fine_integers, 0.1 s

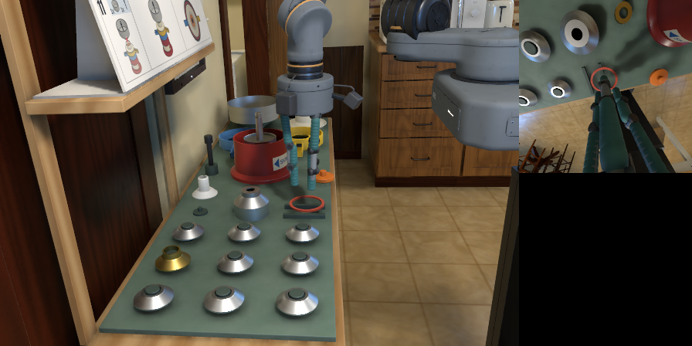R 411 84 72, 1 0 -100, 49 -87 1, 29. Camera 374 932 434, 14 -92 -38, -99 -12 -6
41051,8421,7230,30346,7997,225,2869

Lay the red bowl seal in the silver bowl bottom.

41009,8742,6264,30393,8100,94,2871
